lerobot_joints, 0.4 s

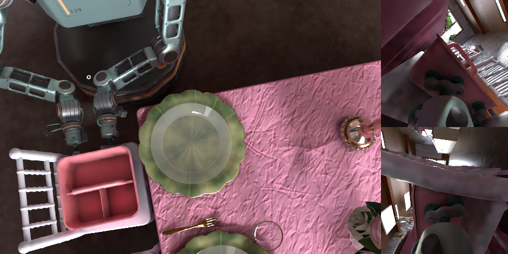R joints 20 37 101 104 -69 21 96, 533 -202 404, 100 3 -1, 0 -35 -94, 0. L joints 20 -5 103 77 -71 16 43, 532 -79 415, 100 -6 0, -4 -82 56, 0. Torso joints 268. Camera 732 165 1582, -20 4 -98, 20 98 0
{"right_j1.pos": 20.1, "right_j2.pos": 37.4, "right_j3.pos": 101.2, "right_j4.pos": 103.8, "right_j5.pos": -68.7, "right_j6.pos": 20.9, "right_j7.pos": 95.8, "right_grip.pos": 0, "left_j1.pos": 19.5, "left_j2.pos": -5.4, "left_j3.pos": 103.1, "left_j4.pos": 77.0, "left_j5.pos": -71.4, "left_j6.pos": 16.2, "left_j7.pos": 42.8, "left_grip.pos": 0, "t1.pos": 268.0}

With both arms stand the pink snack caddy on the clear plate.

{"right_j1.pos": 20.2, "right_j2.pos": 38.0, "right_j3.pos": 101.2, "right_j4.pos": 104.5, "right_j5.pos": -68.3, "right_j6.pos": 20.9, "right_j7.pos": 96.0, "right_grip.pos": 0, "left_j1.pos": 19.7, "left_j2.pos": -5.0, "left_j3.pos": 103.0, "left_j4.pos": 77.9, "left_j5.pos": -71.4, "left_j6.pos": 16.5, "left_j7.pos": 42.4, "left_grip.pos": 0, "t1.pos": 311.5}
